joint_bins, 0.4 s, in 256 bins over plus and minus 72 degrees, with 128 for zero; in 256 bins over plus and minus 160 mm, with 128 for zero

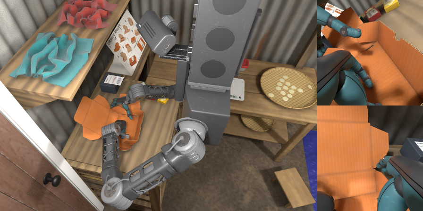R joints 4 13 -32 126 -8 -94 71, 447 -78 90, 7 35 -93, 86 -50 -12, 96, tips 15 -36 107, 21 130 108, 4 130 109, -12 130 105. L joints 62 39 -92 105 79 -43 -26, 416 16 27, 0 0 -100, -5 100 0, 22, tips 17 -19 124, 16 -69 124, 6 -44 73, -10 -41 65. Torso joints 746. Base. Camera 65 652 1216, 12 -59 -80, -98 -19 -2

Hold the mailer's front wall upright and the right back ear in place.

124 129 127 127 126 133 129 255 128 128 128 128 128 128 128 128 128 128 128 128 128 128 128 128 128 128 128 59 128 128 128 128 128 128 128 128 128 128 128 128 128 128 128 128
